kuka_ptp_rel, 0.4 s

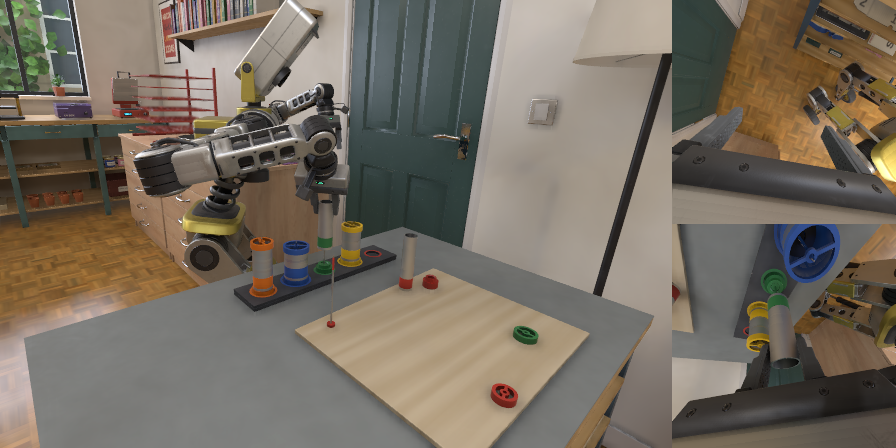R joints 104 121 -91 130 -60 88 -61, 229 -356 172, 15 51 -85, -96 28 0, 35. L joints 107 86 -79 133 -70 99 3, 299 295 226, 11 -13 -98, -74 -68 0, 110. Torso joints 311. Base. Camera 145 -1204 427, 12 94 -32, 99 -11 4

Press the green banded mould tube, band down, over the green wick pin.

R: PTP_REL {A1 -2.06, A2 1.23, A3 -6.83, A4 0.31, A5 -4.24, A6 -5.95, A7 -4.23}
R: GRIP(24.8)
L: PTP_REL {A1 0.09, A2 -0.07, A3 0.08, A4 -0.10, A5 0.12, A6 0.13, A7 0.02}
SET_torso({t1 -0.9})
